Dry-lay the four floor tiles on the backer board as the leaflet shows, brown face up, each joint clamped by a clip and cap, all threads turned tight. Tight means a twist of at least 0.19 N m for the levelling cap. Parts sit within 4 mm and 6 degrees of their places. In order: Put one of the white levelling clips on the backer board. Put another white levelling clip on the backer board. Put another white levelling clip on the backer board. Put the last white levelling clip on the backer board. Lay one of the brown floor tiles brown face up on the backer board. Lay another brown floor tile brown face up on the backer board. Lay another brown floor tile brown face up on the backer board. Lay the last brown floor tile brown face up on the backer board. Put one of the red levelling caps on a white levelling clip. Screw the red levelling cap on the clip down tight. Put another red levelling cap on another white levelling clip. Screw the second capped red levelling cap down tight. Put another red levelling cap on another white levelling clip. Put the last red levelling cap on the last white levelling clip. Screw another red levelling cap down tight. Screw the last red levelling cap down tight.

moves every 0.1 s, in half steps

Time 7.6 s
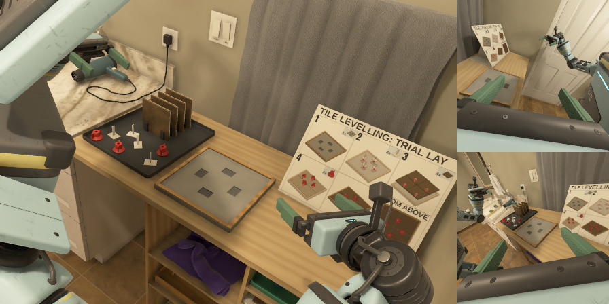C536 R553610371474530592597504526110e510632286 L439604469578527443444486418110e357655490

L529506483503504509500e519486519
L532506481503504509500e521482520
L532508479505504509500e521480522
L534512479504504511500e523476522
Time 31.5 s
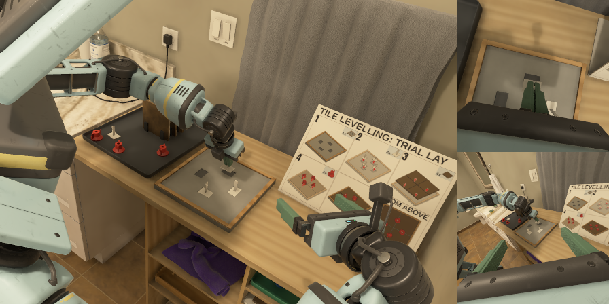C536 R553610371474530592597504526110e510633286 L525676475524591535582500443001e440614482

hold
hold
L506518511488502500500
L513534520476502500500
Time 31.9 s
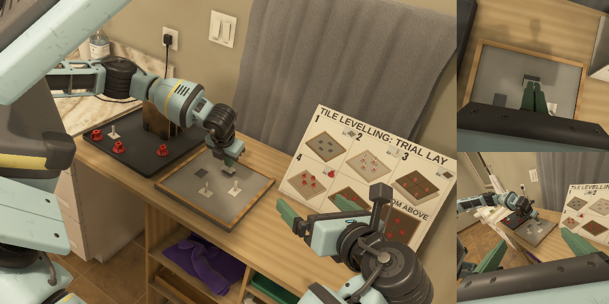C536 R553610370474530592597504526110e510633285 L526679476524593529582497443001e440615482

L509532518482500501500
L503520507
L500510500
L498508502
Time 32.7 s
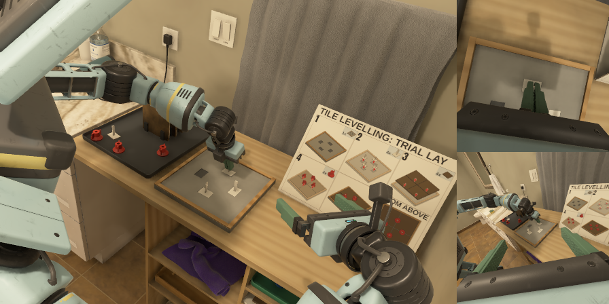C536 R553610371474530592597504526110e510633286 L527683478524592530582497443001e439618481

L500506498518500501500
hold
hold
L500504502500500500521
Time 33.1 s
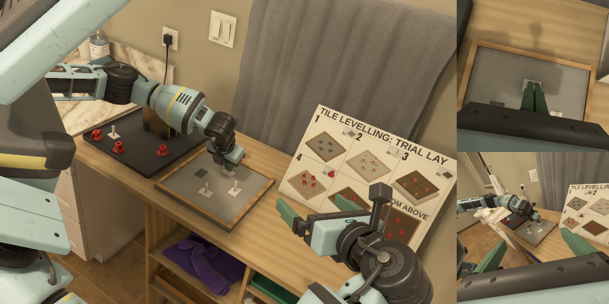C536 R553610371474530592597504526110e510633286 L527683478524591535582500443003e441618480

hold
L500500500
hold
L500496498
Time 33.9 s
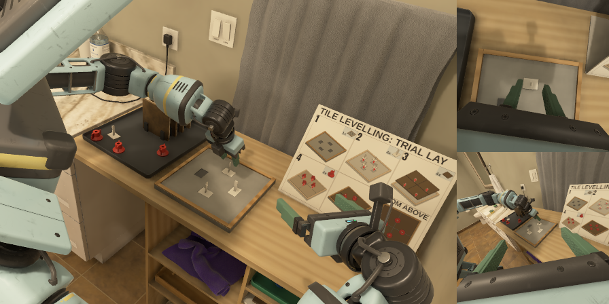C536 R553610371474530592597504526110e510633286 L526675477527591532577500436041e439614484

L501390492500548500500
L505388495500554502500
L508400501500554502500
L510420504500548500500e483460515
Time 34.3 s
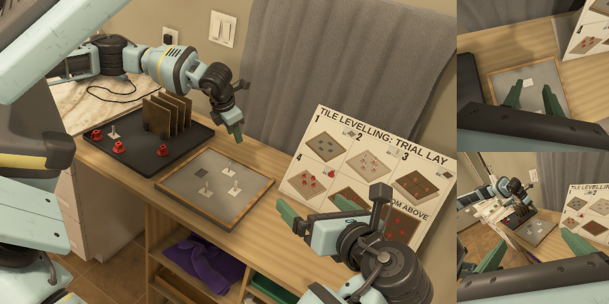C536 R553610371474530592597504526110e510633286 L527649476538591518542501409041e433603490

L506470503498534500500
L502518502500520500500
L502530500500510500500
hold
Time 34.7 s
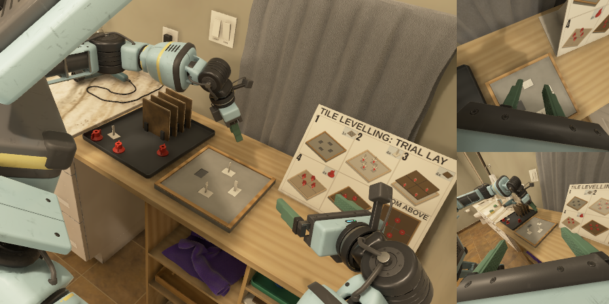C536 R553610371474530592597504526110e510633285 L528650476540591512529500404041e432602492

L500500500
hold
hold
B498504500
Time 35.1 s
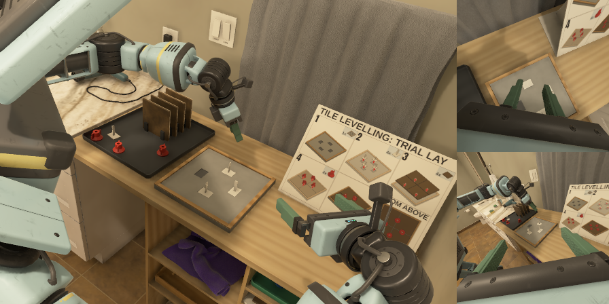C536 R553610371474530592597504526110e510633286 L528650476540591512529500404041e432602492

B493510500
B488518500
B484524500
B482529500
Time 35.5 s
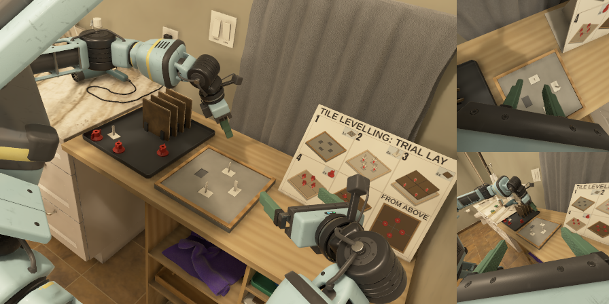C536 R546610374474530592596504526110e503633289 L521650480540591513529500404041e424602495

B480532500
B480532500
B480531500
B482528500
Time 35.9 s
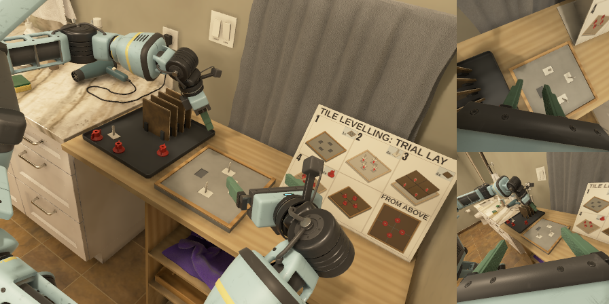C536 R531610382474530592596504526110e488633297 L506650488540591512529500404041e410602503

B486522500
B490516500
B494509500
hold
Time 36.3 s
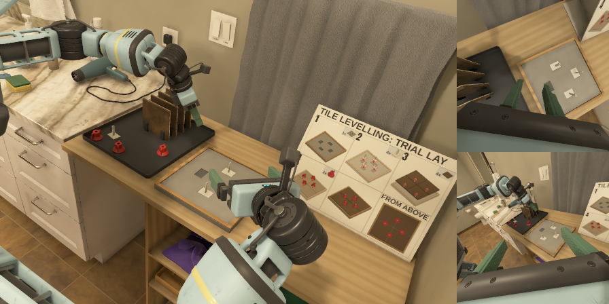C536 R523610386474530592597504526110e480633301 L497650492540591512529500404041e401602507

hold
hold
hold
hold
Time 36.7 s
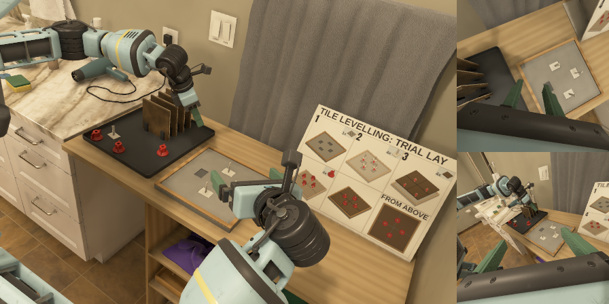C536 R524610386474530592597504526110e480633301 L498650492540591512529500404041e402602507

hold
hold
hold
L485488504500498500500
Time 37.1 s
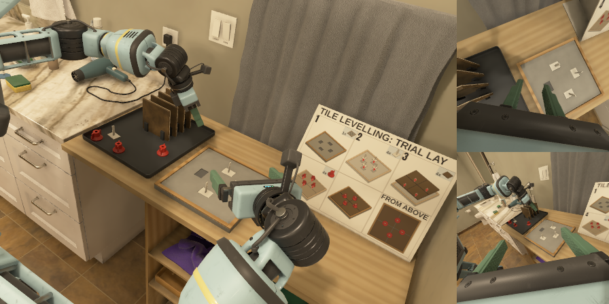C536 R523610386474530592597504526110e480633301 L498650492540591512529500404041e402602507

L464476508500494500500
L432480519500490500500
L402492527500486500488
L388506530500482500500
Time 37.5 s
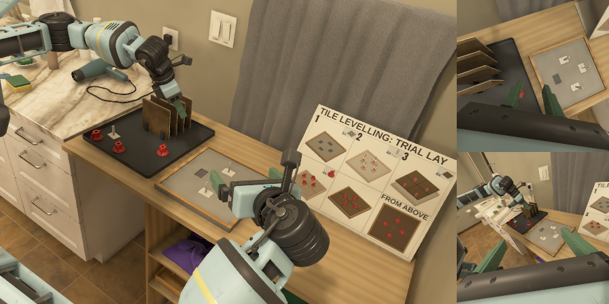C536 R523610386474530592596504526110e480633301 L484646495539591516536500407040e390600515

L385516532498480500500
L386524530498478502500
L386526530500476502500
L385530532500476502500e404506527
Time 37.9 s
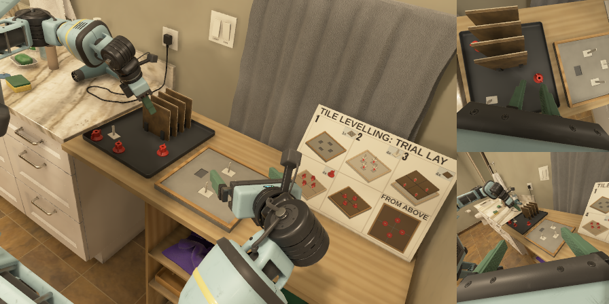C536 R523610386474530592597504526110e480633301 L456651503536590522553500415029e369603524

L387534532500478502500e401506520
L392538531500478502500e402510514
L392544531500478502500e399512508
L396552531500482502500
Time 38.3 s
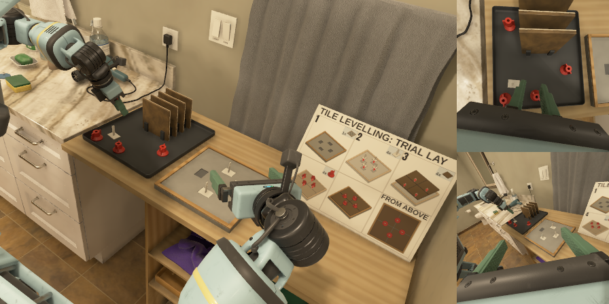C536 R523610386474530592596504526110e480633301 L432660509532591528566500425029e348605527

L406552531500484500500
L433552524500488502500
L463542516500492500500
L487524508
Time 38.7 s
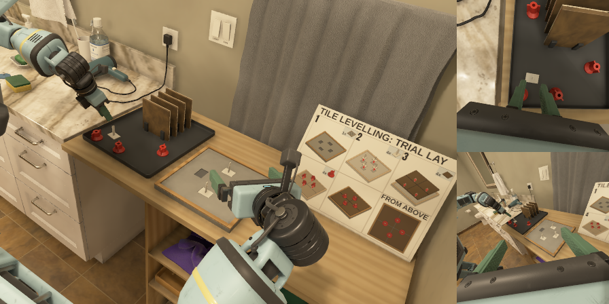C536 R523610386474530592597504526110e480632301 L420670514530591530572500430029e333607526

hold
L500500500
hold
L502504500500500502496
L508522503500498502500
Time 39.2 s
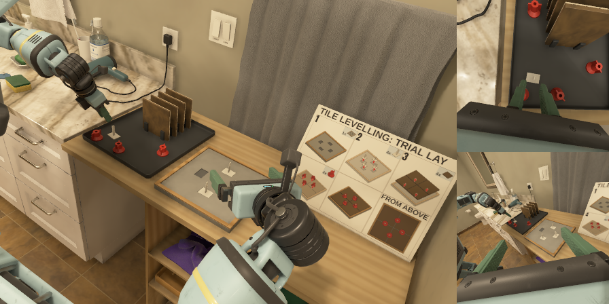C536 R523610386474530592597504526110e480632301 L420670514529591530572500430024e333608526

L513544506500496500500
L516556511500494500500
L516556513
L514546510
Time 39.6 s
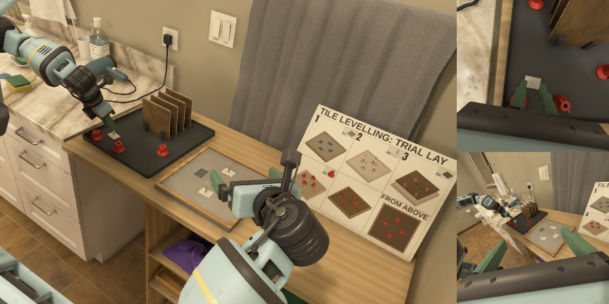C536 R523610386474530592597504526110e480632301 L423681516528591531574500433025e338612526

L509530510e514504500
L503514507
L502504502
hold
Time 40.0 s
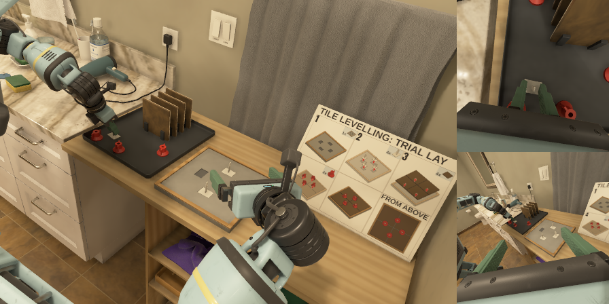C536 R523610386474530592597504526110e480632301 L424685517528591531574500433025e340612527

L500500498500500500476
hold
hold
hold
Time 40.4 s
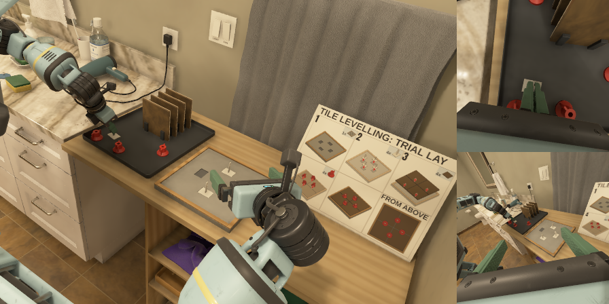C536 R523610386474530592597504526110e480632301 L424686517528591531574500433002e340612527

hold
hold
L509478497500504500500
L522458489500512500500
L555450471500526500500
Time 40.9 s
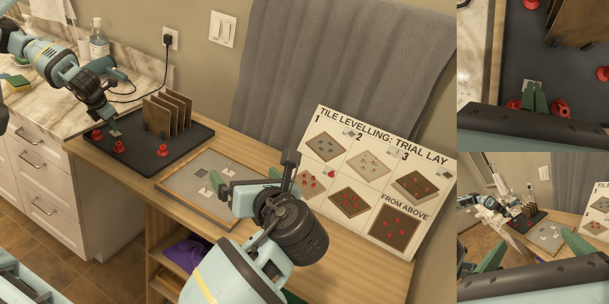C536 R523610386474530592597504526110e480632301 L426681516529591530571500430001e340611527

L589454452500540500500
L609462443500550500500e585490500
L613472440500558500500e590490495
L611478439500562500500e591492487
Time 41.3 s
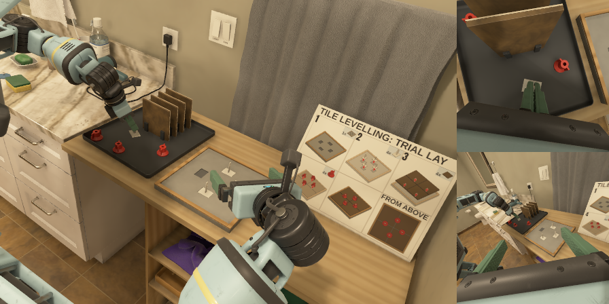C536 R523611386474530592596504526110e480633301 L448673505538591517541500409001e358610527

L612482437498564500500
L612488437498566500500
L612494437500566500500
L612494437500564498500
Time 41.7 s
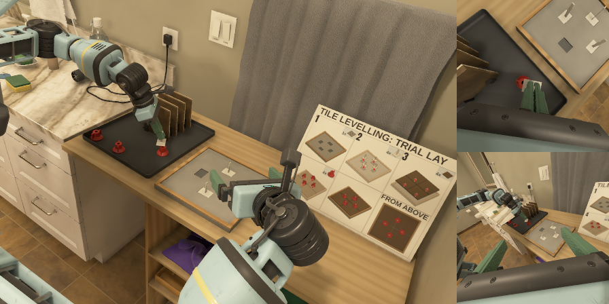C536 R523610386474530592597504526110e480632301 L469670493541591499499499400001e379609521

L608500437500562498500
L607510439500556500500
L600520444500548500500
L574530457500536498500
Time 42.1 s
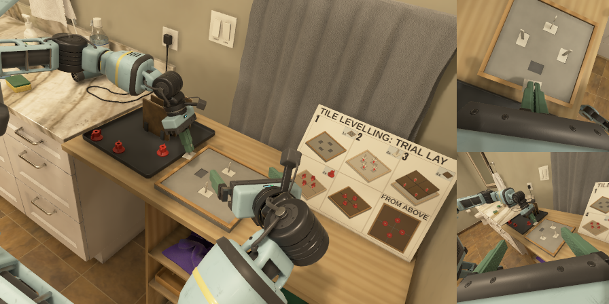C536 R523610386474530592597504526110e480632301 L496671478536591480452499412001e401613506

L542534477500522498500
L518522491500510500500
hold
hold
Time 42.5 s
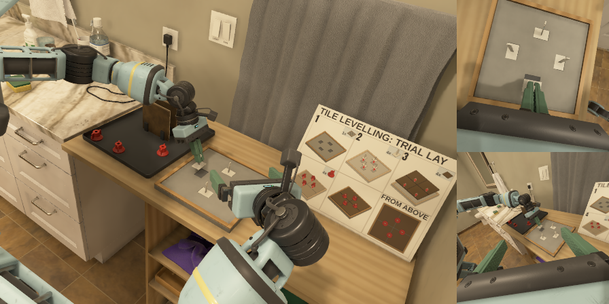C536 R523610386474530592597504526110e480632301 L502676474534591476443499418001e408616499

hold
hold
hold
L511518494500500510500
L520534487501502520500
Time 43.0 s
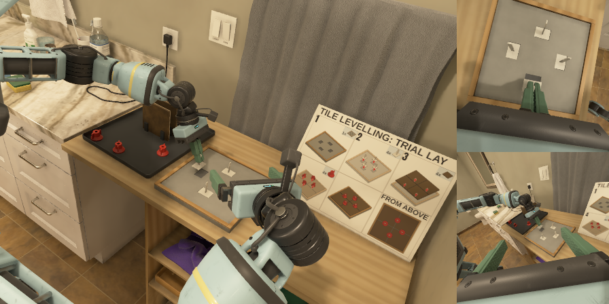C536 R523610386474530592597504526110e480632301 L503677474531592476444498417001e409617497

L515532484499502516500
L505518495
L500512502
L500508502
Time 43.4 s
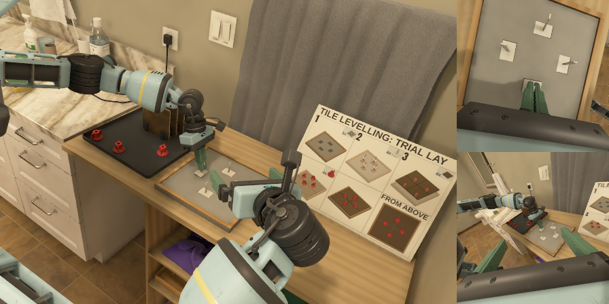C536 R524610386474530592597504526110e480632301 L505682472524594475443493418001e415619489

L504504501
L506504501502500498500
L504506501502500488500
L498506502502500478500
